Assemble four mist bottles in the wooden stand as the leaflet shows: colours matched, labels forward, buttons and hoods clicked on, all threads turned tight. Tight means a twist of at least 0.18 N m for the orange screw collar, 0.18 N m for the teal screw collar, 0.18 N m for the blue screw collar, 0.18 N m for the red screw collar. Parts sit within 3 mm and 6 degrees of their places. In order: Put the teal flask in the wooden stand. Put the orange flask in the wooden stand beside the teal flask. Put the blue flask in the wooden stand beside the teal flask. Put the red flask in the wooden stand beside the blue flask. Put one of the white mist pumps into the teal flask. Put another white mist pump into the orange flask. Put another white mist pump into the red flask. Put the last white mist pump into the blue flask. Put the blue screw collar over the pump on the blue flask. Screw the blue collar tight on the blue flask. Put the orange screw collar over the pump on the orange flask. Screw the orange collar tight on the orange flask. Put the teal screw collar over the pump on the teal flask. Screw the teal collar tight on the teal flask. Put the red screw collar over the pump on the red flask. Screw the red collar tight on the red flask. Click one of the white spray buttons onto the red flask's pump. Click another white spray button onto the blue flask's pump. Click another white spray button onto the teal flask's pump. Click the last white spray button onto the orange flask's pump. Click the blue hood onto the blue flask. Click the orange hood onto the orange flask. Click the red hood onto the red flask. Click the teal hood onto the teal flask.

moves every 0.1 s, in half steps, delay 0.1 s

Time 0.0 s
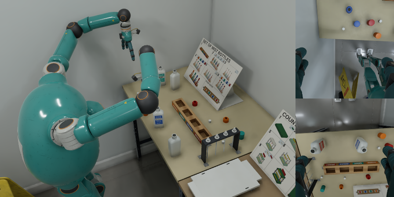C539 R479740556500600499463501593126t500425646i512574647m488574647e479694482 L448739654499600500537500407126t500575645i512426647m488426647e375697654

hold
R500496500 L500496500
R500494500e509504501 L500494500e500506504
Re518510502 Le502514510
Re527522503 L498502501500500500500e505526513
Re526520505 Le505528513
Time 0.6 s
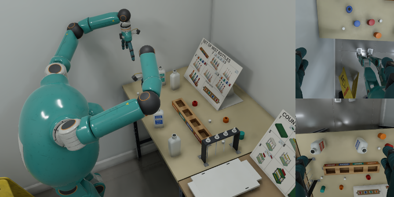C539 R479740556500600499463500593126t500425646i512574647m488574647e482696483 L448739654499600500537500407126t500575645i512426647m488426647e376700656

R497494499e522524507 L497494499e509532512
R497496499e520526507 Le512534508
R498496501e514522508 L500496500e511528506
Re512524508 Le513528506
R501496502e506510504 L500498500e508516503
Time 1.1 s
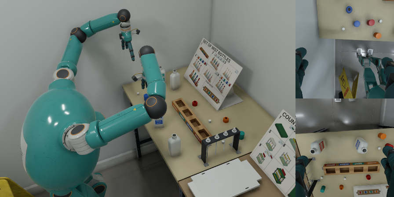C539 R479741556500600499463501593126t500425646i512574647m488574647e487702484 L448739654500600500537500407126t500575645i512426647m488426647e378708658

Re503506503 L500504500
hold
hold
hold
hold
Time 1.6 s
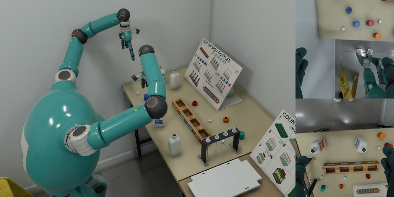C539 R479740556500600499463501593126t500425646i512574647m488574647e487703485 L448739654500600500537500407126t500575645i512426647m488426647e379710658

R516502485e501496480 L522494500
R532502466e500488461 L546486502e547488488
R550508446e504496443 L574488502e569476478
R560516434e508512432 L584498502501500502500e575474471
R566518427 L567508502e554476475
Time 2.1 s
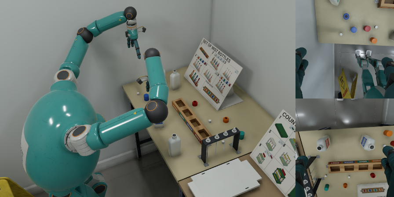C539 R489742546500600500463500593126t500425646i512574647m488574647e488703473 L461737655499600500537500407126t500575645i512426647m488426647e392706654

R565520425 L539516502
R565522425 L516514502
R566522427
R566522427
R568524426
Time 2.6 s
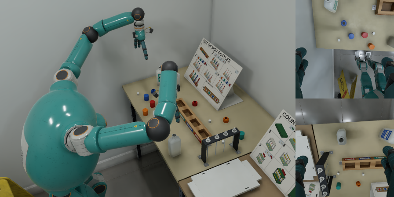C539 R505747528500600500463500593126t500425646i512574647m488574647e488708459 L467739655499600500537500407126t500575645i512426647m488426647e396705652

R568522426499500498500
R566522427e489508455
R566524427
R564526428
R560528434
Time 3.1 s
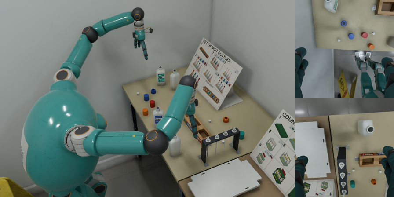C539 R523753508500600500463500593126t500425646i512574647m488574647e486712446 L467739655499600500537500407126t500575645i512426647m488426647e396705652

R552528441
R537528458497500499500
R523524476
R511514489
hold
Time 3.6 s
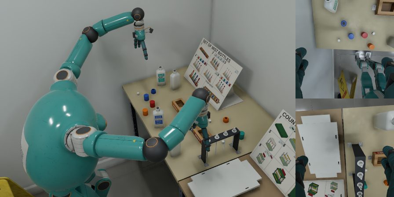C539 R533760496500600499462501593126t500425646i512574647m488574647e485716441 L467739655499600500537500407126t500575645i512426647m488426647e396705652

hold
hold
B503499495
B513495481
B526490463
B535485449
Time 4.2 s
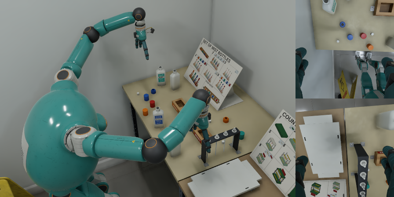C539 R534759492501600499465501594126t500425646i512574647m488574647e485716438 L471739653500600500535500406126t500575645i512426647m488426647e401705652

B538484445
B535486449
B526490463
B512495481
hold
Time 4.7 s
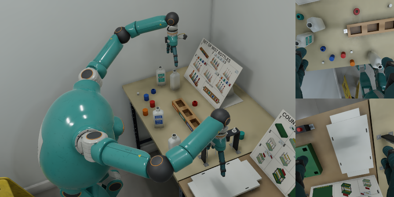C539 R548760462500600499483501598126t500425646i512574647m488574647e488716418 L516740631499600501517501401126t500575645i512426647m488426647e446705643

hold
hold
hold
hold
hold
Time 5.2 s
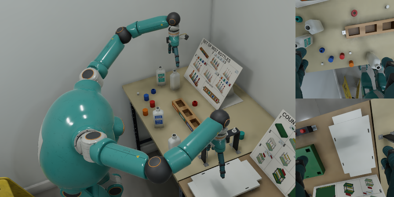C539 R547760462500600499483501598126t500425646i512574647m488574647e488716418 L515739631499600500517500401126t500575645i512426647m488426647e445705644

hold
hold
hold
L493508520500484500500t500497500i500503500m500503500
L482516541500466500500t500489500i500511500m500511500
